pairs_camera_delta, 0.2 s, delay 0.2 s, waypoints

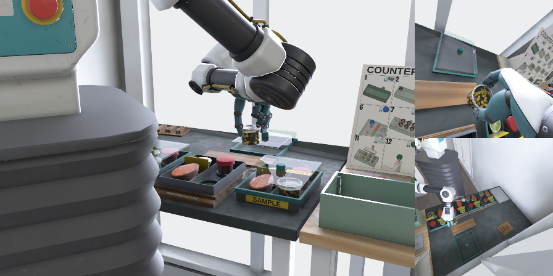R 117 -24 1229, 2 96 29, 84 -17 51, 48, tips 15 15 125, 24 78 126, 6 78 125, -10 42 56, -22 42 51. Base. Camera 439, -2 -96 -28

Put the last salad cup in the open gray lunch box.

position x=-65 y=+24 z=-79 rotation rx=-0.4 ry=-0.2 rz=+0.3 grip=-14 thumb thumb_x=+1 thumb_y=+14 thumb_z=-2 index index_x=-1 index_y=-7 index_z=-1 middle middle_x=+0 middle_y=-7 middle_z=-1 ring ring_x=+0 ring_y=+0 ring_z=+0 little little_x=+0 little_y=+0 little_z=+0 | base forward=+0 left=+0 turn_left=+0.0
